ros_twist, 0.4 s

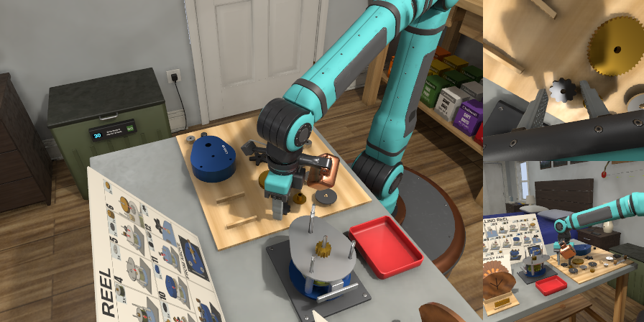R 501 198 872, 0 0 -100, -64 -77 0, 52. Camera 750 708 1510, -22 -71 -66, -94 34 -4

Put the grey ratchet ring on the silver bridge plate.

twist: {linear: {x: 0.000, y: 0.000, z: 0.000}, angular: {x: 0.00, y: 0.00, z: 0.00}}
gripper: {position: 0.029}
